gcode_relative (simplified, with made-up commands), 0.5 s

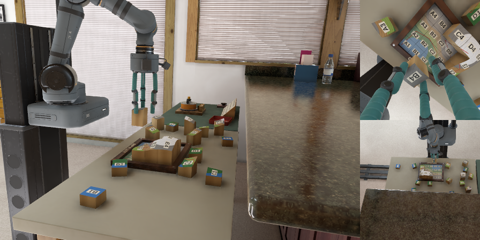R 383 -13 165, -1 0 -100, 100 -6 -1, 52. Base. Camera 726 -951 361, -21 95 -23, 97 22 4

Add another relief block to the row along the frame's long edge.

G91 G1 X68.1 Y23.8 Z-0.4 A0.0 B-0.1 C52.1 S12.8
